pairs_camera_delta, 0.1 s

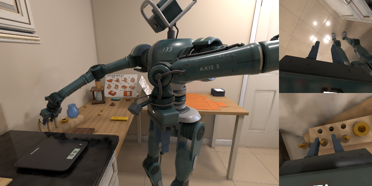R -602 187 933, -51 74 44, 40 -25 88, 38. L 66 151 427, 4 96 28, -29 -25 92, 37. Base. Camera 536, -3 -96 -28

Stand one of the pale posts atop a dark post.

R: position x=+0 y=+6 z=+1 rotation rx=+0.0 ry=-0.1 rz=+0.0 | L: position x=+0 y=+0 z=+0 | base forward=+0 left=+0 turn_left=+0.0
